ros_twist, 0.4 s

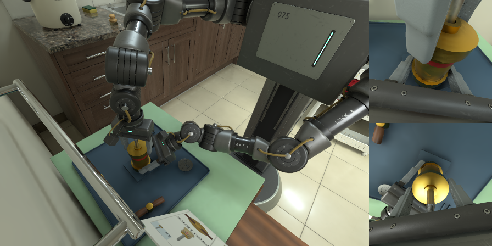R 615 -182 111, 0 0 -100, 59 -80 0, 68. L 616 -183 31, 83 -33 -45, -37 -93 0, 67. Base. Camera 767 173 590, -51 -50 -70, -73 68 4

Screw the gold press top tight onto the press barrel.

right_twist: {linear: {x: 0.000, y: 0.000, z: 0.000}, angular: {x: 0.00, y: 0.00, z: -2.04}}
right_gripper: {position: 0.056}
left_twist: {linear: {x: 0.000, y: 0.000, z: 0.000}, angular: {x: 0.00, y: 0.00, z: 0.00}}
left_gripper: {position: 0.055}
cmd_vel: {linear: {x: 0.000, y: 0.000}, angular: {z: 0.000}}
